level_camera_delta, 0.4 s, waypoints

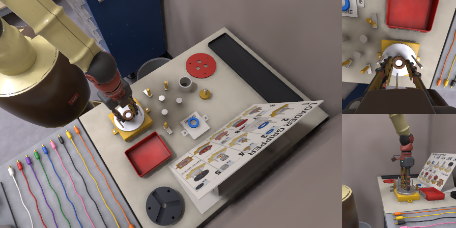R -202 711 329, 0 100 -1, -71 0 -70, 41. Base. Camera 784, -5 91 41, 100 5 0

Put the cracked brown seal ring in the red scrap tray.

R503402494500500500491 B500500500
